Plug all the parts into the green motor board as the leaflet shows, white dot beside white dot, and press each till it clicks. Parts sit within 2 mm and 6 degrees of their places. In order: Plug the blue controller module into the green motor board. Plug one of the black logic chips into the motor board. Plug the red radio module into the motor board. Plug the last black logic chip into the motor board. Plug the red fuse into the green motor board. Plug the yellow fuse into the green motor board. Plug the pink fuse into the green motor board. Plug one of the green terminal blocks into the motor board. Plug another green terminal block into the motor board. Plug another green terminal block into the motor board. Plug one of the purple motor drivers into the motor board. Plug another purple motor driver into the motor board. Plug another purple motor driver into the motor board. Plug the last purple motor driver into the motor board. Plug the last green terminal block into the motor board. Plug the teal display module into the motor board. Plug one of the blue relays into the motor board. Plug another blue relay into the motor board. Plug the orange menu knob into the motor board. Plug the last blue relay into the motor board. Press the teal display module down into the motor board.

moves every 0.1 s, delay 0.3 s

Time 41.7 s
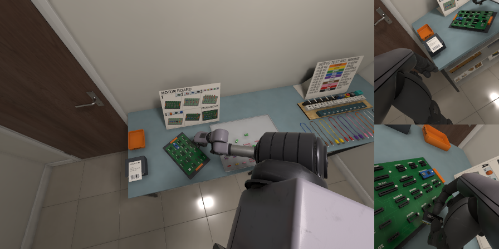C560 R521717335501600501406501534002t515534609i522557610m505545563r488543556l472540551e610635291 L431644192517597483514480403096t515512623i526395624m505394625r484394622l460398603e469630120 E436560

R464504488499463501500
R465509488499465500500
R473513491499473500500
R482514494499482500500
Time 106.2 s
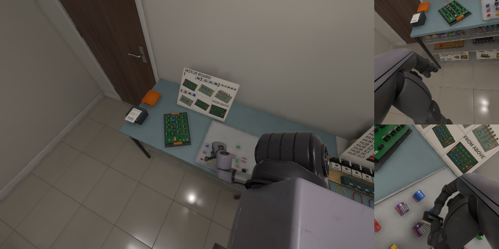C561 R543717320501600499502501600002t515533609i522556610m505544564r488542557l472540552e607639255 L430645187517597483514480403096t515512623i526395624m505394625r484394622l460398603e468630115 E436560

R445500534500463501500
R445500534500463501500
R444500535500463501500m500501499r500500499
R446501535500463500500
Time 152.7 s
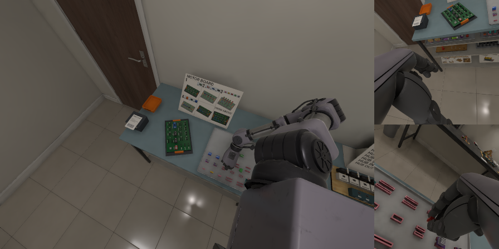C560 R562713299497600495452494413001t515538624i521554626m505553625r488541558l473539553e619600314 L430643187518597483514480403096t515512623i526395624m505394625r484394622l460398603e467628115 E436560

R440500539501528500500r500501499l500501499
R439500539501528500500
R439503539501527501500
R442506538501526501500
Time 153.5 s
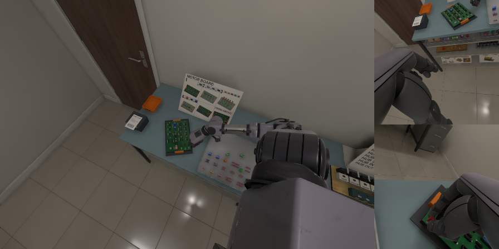C560 R512714331494600498404494472001t515538624i521554626m505553625r488543555l472540551e602627309 L430643187517597483514480403096t515512623i526395624m505394625r484394622l460398603e468628115 E436560

R499503501501501500500
hold
hold
R501505498507500501500t502518493i499490496m500491495r500500502l500500501
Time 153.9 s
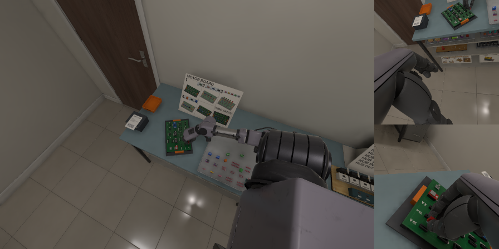C560 R504718336494600498402494483001t515538624i521554626m505553625r488543555l472540551e593637304 L430643187517597483514480403096t515512623i526395624m505394625r484394622l460398603e468628115 E436560

R502510497514500502500t504529486i499484493m500486492
R502511494515500502500t505533483i499482492m500484491r500500501
R501509496512500501500t505533483
R499506499507500500500r500500499l500500499
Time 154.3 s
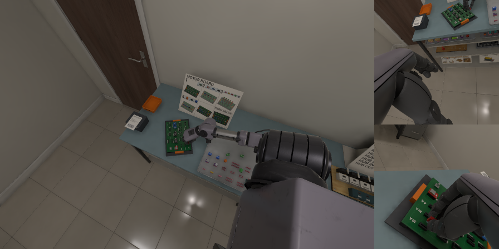C560 R504719336493600505402494483000t515539624i521554626m505553625r488543556l472540551e593638301 L430643187518597483514480403096t515512623i526395624m505394625r484394622l460398603e468628115 E436560

R499504501
R498503502i498481491
hold
R499501500
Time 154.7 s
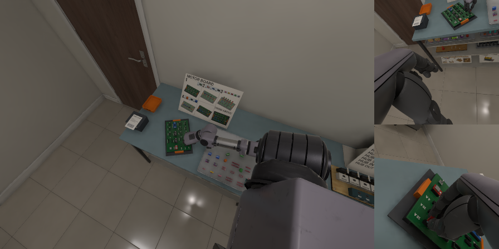C560 R505722335492598519402495482000t515540624i521554626m505552625r488543557l472540552e593642292 L430643187518597483514480403096t515512623i526395624m505394625r484394622l460398603e468628115 E436560

R500501500
hold
hold
R500500498
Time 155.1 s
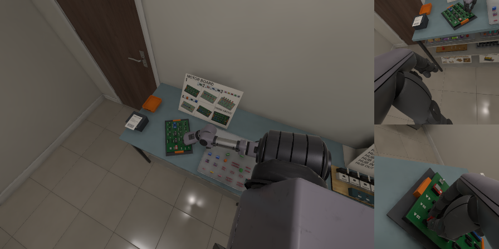C560 R504723336492598519402495482000t515540624i521554626m505552625r488543556l472540551e592643292 L430643187518597483514480403096t515512623i526395624m505394625r484394622l460398603e468628115 E436560

R500501497499500500500
R501502499496500500500
R500502502493500500500
R500503503490500499500
R500503503488500499500
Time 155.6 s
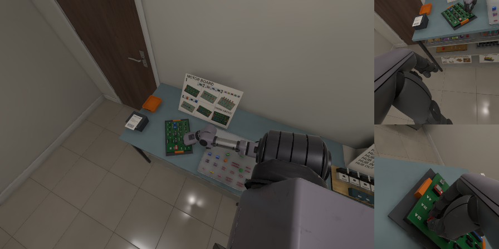C560 R504724335492598518402495482000t515540624i521554626m505552625r488543556l472540551e592643292 L430643187518597483514480403096t515512623i526395624m505394625r484394622l460398603e468628115 E436560

R501503504488500499500
R500503503490500499500
R500503502494500499500
hold
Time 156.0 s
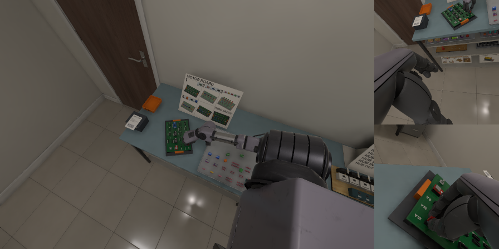C560 R504724336493600504402493483000t515540624i521554625m505552625r488543556l472540551e591641298 L430643187518597483514480403096t515512623i526395624m505394625r484394622l460398603e468628115 E436560

hold
R501504500
R501505500
R501506500
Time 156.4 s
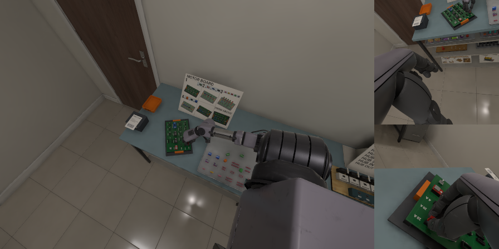C560 R504724336494600497402493483000t515540624i521554626m505552625r488543556l472540551e589640302 L430643187518597483514480403096t515512623i526395624m505394625r484394622l460398603e468628115 E436560

R501507499
hold
hold
R501506499
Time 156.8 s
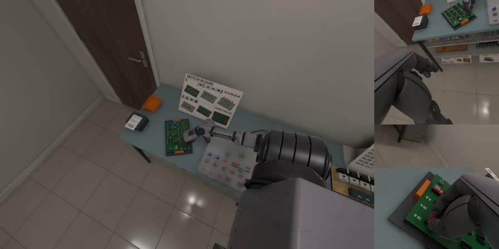C560 R504724337493600497402493483000t515540624i521554625m505553625r488543556l472540551e588641302 L430643187518597483514480403096t515512623i526395624m505394625r484394622l460398603e468628115 E436560

R501507499
R501508499501500500500
R502509499
R501506499
R501506499
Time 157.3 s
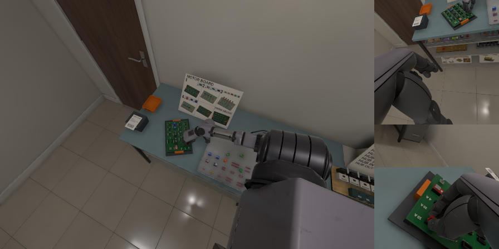C560 R504725337493600497402493483000t515540624i521554625m505553625r488543556l472540551e588641302 L430643187518597483514480403096t515512623i526395624m505394625r484394622l460398603e468628115 E436560

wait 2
R501503499
R501501499
R500499499
R500497499
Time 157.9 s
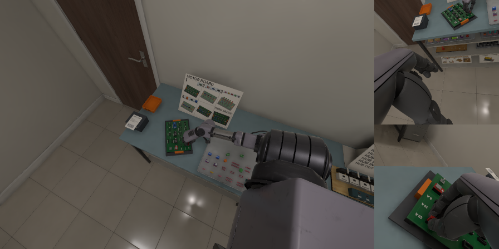C560 R504725337493600498402493483000t515540624i521554625m505552625r488543556l472540551e588641301 L430643187518597483514480403096t515512623i526395624m505394625r484394622l460398603e468628115 E436560

hold
hold
hold
R500500500t502517493i499490496m500492495
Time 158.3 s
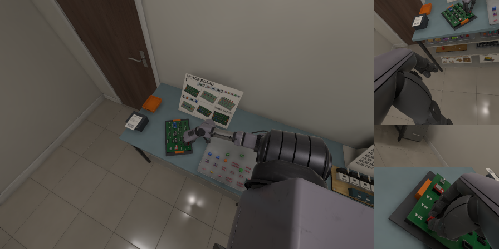C560 R504725336493600498402493483000t515540624i521554625m505553625r488543556l472540551e589641301 L430643187518597483514480403096t515512623i526395624m505394625r484394622l460398603e467628115 E436560

R500501500t500501500i500499500m500499500
Rt500499500i500501500m500501500
R501500500
R501498500t500500499i500501499m500501499
